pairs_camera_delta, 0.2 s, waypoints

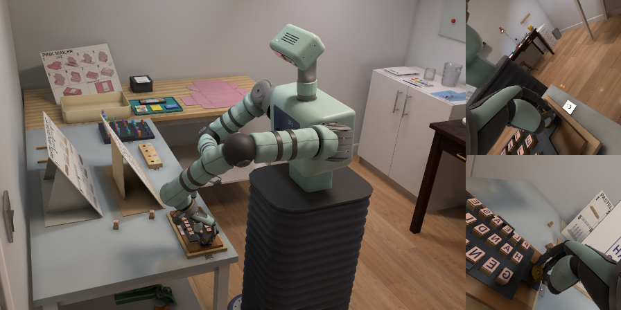R -167 186 1700, -6 90 44, -97 4 -23, 0, tips 1 39 98, 21 52 105, 3 49 104. L -90 275 1531, -5 90 43, -98 4 -20, 3, tips 24 -37 100, 21 -50 104, 5 -55 104. Base. Camera 970, 5 -90 -44

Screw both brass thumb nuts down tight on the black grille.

R: position x=+3 y=+2 z=-3 rotation rx=+0.0 ry=-0.2 rz=-0.3 thumb thumb_x=+14 thumb_y=+17 thumb_z=-7 index index_x=-4 index_y=-21 index_z=-8 middle middle_x=+0 middle_y=-16 middle_z=-8 | L: position x=-3 y=-2 z=+2 rotation rx=+0.5 ry=-0.5 rz=-0.2 grip=-3 thumb thumb_x=-7 thumb_y=-16 thumb_z=-9 index index_x=-3 index_y=+11 index_z=-5 middle middle_x=+0 middle_y=+15 middle_z=-6 | base forward=+0 left=+0 turn_left=+0.0
